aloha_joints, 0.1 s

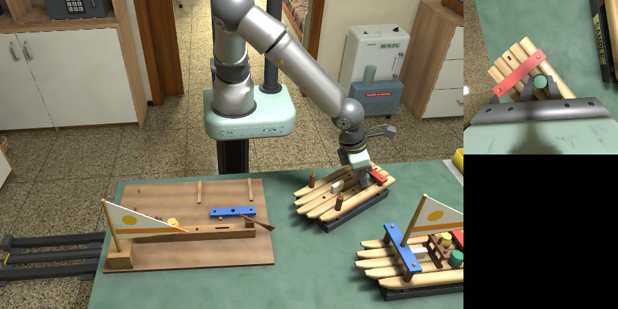R joints 9 42 52 112 -34 29 -25, 459 322 86, 5 35 -94, 99 -11 1, 26. Torso joints 492. Camera 1148 -72 780, -77 4 -64, 7 100 -3
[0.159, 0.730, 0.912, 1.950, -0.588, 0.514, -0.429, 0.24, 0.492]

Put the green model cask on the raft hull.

[0.146, 0.739, 0.896, 1.949, -0.597, 0.506, -0.424, 0.13, 0.492]
